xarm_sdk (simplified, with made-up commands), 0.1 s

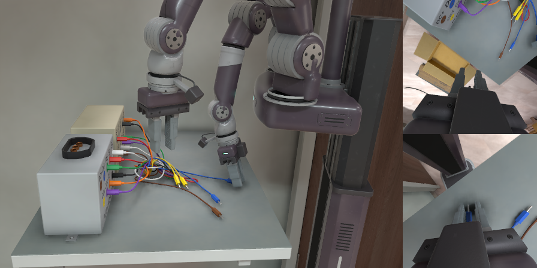R 174 88 17, -31 4 -95, 16 99 -1, 25. L 326 393 238, 3 -4 -100, -72 -69 1, 25. Base. Camera 131 1083 524, 15 -93 -34, -98 -17 4
right.set_servo_cartesian([174.5, 87.8, 17.3, -179.6, -18.1, 170.7])
right.set_gripper_position(223)
left.set_servo_cartesian([325.8, 393.5, 237.5, 179.7, -3.1, -46.1])
left.set_gripper_position(225)
base.move(0.0, 0.0, 0.0)

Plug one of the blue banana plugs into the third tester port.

right.set_servo_cartesian([176.9, 87.3, 25.1, -179.7, -18.0, 170.6])
base.move(0.1, 0.0, 0.0)
